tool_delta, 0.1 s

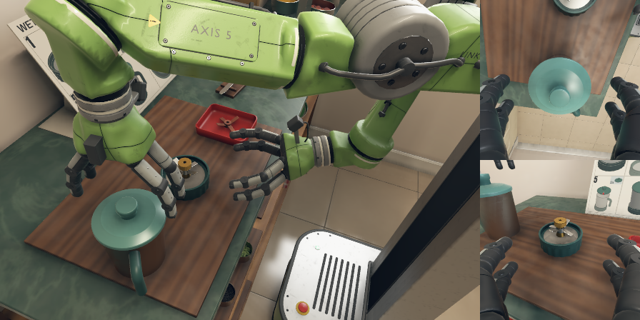R 31 492 474, -96 27 -1, -1 0 100, 119, tips 18 -67 147, 18 67 147, -18 67 146, -18 -67 147. L -135 397 318, 0 100 0, 98 0 -21, 126, tips 19 71 146, 18 -71 147, -18 -71 146, -18 71 146. Base. Camera 568, 5 71 70, 100 -7 0

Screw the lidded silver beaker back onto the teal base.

R500500500500500500499t500501500i500500500m500500500r500500500 L488498497500499490501t500501500i500500500m500500500r500500500 B500500500
